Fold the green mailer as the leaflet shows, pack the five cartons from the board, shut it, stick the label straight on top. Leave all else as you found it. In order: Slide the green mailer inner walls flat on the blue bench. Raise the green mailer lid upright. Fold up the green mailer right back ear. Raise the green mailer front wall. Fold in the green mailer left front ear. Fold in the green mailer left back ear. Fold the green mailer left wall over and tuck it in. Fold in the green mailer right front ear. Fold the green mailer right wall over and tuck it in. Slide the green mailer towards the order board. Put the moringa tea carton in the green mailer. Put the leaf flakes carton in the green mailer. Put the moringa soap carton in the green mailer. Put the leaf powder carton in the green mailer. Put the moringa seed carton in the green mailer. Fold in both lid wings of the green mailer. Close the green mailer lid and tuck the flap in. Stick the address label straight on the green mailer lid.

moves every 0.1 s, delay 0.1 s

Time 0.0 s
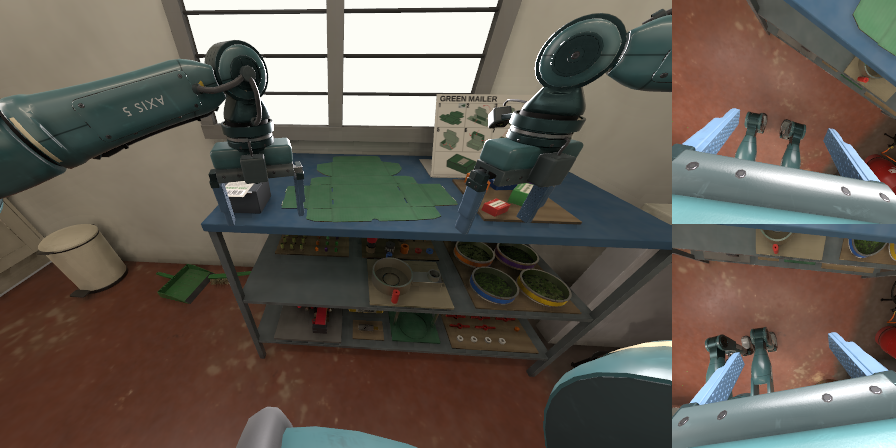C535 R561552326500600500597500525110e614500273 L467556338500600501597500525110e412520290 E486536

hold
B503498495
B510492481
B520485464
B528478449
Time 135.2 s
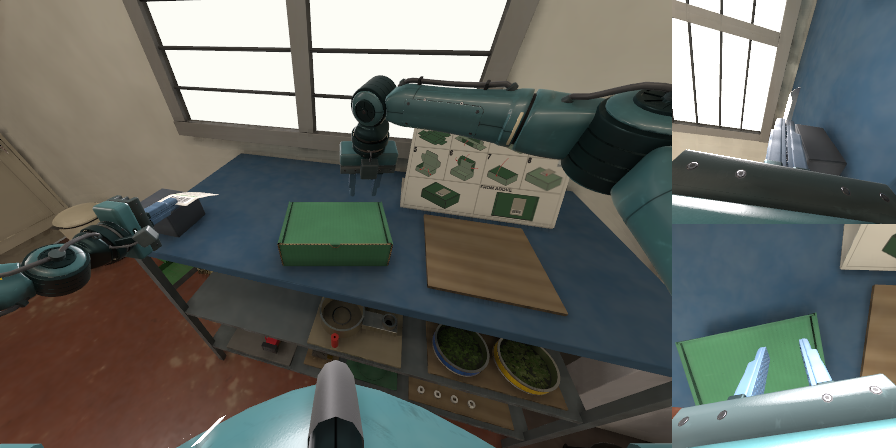C539 R513573369500597526600500501040e573520309 L410571359519511597498599489000e363540245 E500540

L558499494499496500500
L558499495500497500500
L558499495501497500500
L557498495500497500500
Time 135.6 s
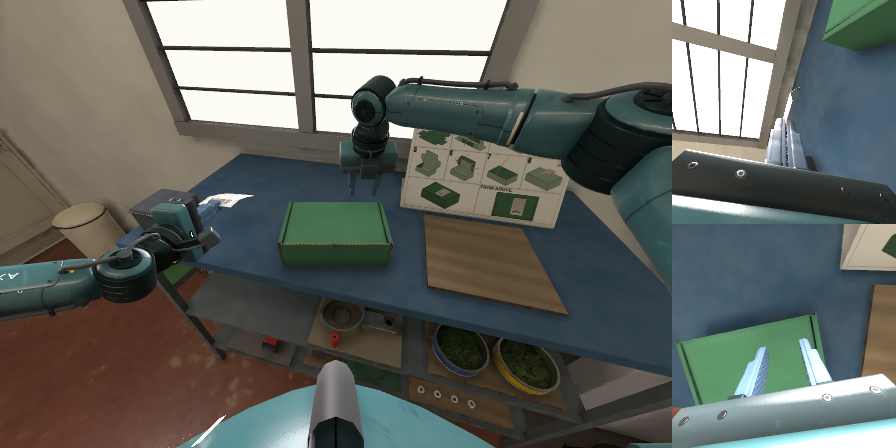C539 R513573369500597526600500501040e573520309 L436571356514512598498599488000e369536265 E500540

L557498494500497500500e542499560
L558498494500496500500e549500559
L558498495500496500500e555506553
L557498495501496500500e560510546
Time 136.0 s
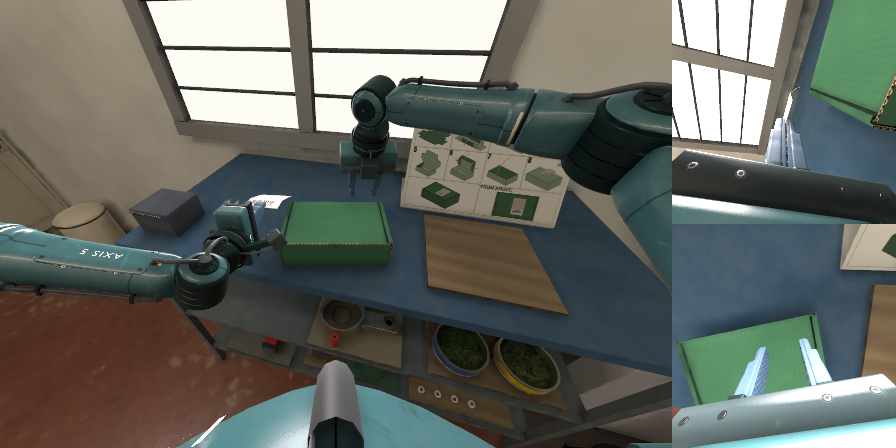C539 R513573369500597526600500501040e573520309 L461570354509512599499599488000e387536292 E500540

L558499494501497500500e562510538
L559498494500497501500e564508531
L557500494500497501500e564509523
L550511495500497500500
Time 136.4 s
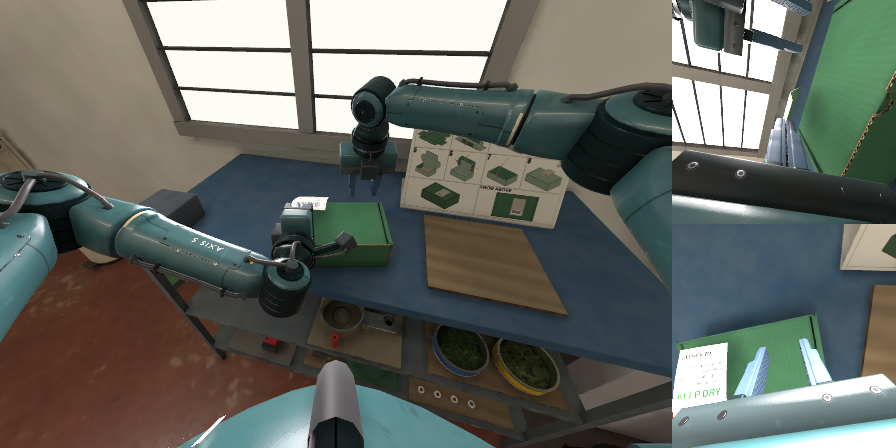C539 R513573369500597526600500501040e573520309 L487569351504512599500599488000e414540309 E500540

L540519496
L522514497
L507505499500500500500
hold
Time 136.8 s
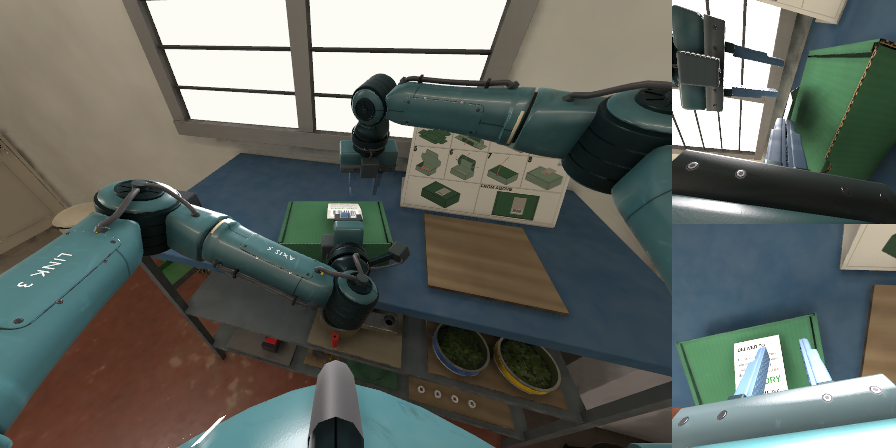C539 R513573369500597526600500501040e573520309 L504574349500512599500599488000e433547313 E500540

L500500500
R499501500499500500500 L500502500
R489506501494501500500 L499510499
R479512502488501500500 L499517499
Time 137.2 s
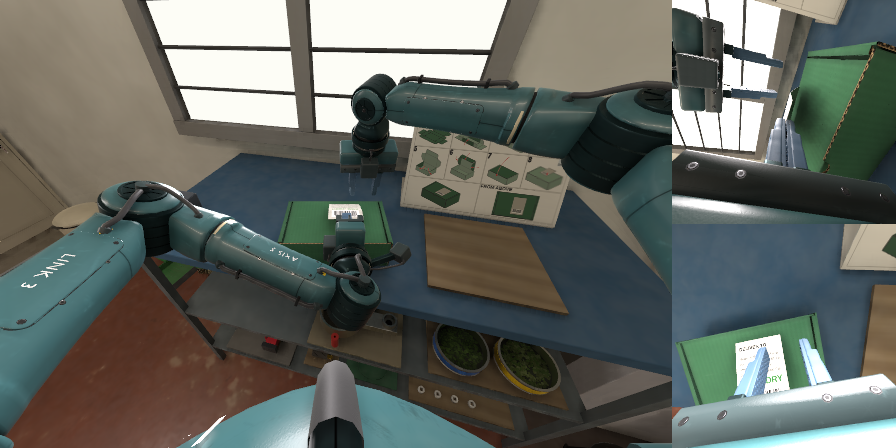C539 R513573369500597525600500501040e572520309 L504575349500512599500599488000e434547313 E500540

R474515503486501500500 L499513500
R476514502487501500500
R485515500492501500500
R495517500e492507501
